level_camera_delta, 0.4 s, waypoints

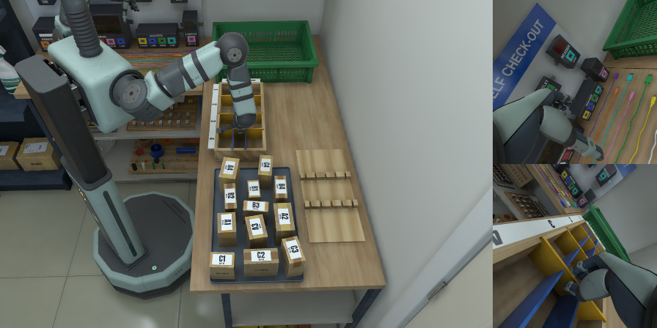R -25 1042 1043, 3 100 9, -6 -9 99, 0, tips 13 33 104, 20 44 105, 5 43 105, -8 32 49. L -486 816 1504, 1 100 0, -31 1 -95, 81, tips 13 10 103, 18 -89 104, 3 -89 105, -11 -90 102. Base. Camera 1098, 0 77 64, 100 0 0

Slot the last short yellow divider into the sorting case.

R500506500500500500500t505533480i495484491m499482488r500501500 L500500500 B500500500
